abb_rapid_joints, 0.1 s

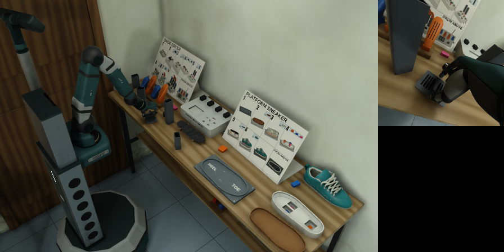R joints -4 15 144 -17 20, 470 52 31, 4 21 -98, 98 -21 0, 31, tips 15 15 124, 15 78 126, 6 43 74. Torso joints 529. Base. Camera -358 -1395 1370, 46 60 -66, 78 -63 -2
MoveAbsJ [-3.7,15.2,143.7,-17.5,20.0], vmax, fine, tool0;
g_MoveTo 31.2;
Set_thumb [14.9,14.8,124.2];
Set_index [15.4,78.5,125.6];
Set_middle [6.2,43.5,73.9];
Set_torso [528.5];
Set_base [0.0,0.0,0.0];

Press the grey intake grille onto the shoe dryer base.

MoveAbsJ [-3.8,16.3,143.9,-18.7,20.0], vmax, fine, tool0;
g_MoveTo 31.3;
Set_thumb [14.7,14.6,124.5];
Set_index [15.3,78.5,125.6];
Set_middle [6.3,43.5,74.0];
Set_base [-0.1,0.0,0.0];
